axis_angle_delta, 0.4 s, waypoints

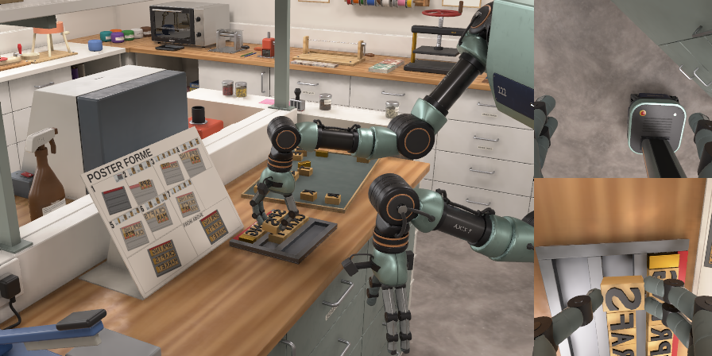R 610 -234 73, 9 -8 -99, 78 -61 12, 37, tips 0 -27 145, 12 27 146, -12 27 146. L 497 282 107, 0 0 -100, 0 -100 0, 126, tips 0 75 145, 12 -74 147, -12 -74 147. Base. Camera 865 1232 760, -15 -92 -36, -99 16 0

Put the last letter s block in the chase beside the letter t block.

right position: 0.0 0.0 -1.6; rotation: -0.04 0.15 -0.99 0.8; gripper: 2.3; thumb: 0.0 1.0 -0.2; index: 0.0 -0.7 -0.1; middle: 0.0 -0.7 -0.1
left position: 0.0 0.0 0.0
base: 0.0 0.0 0.0
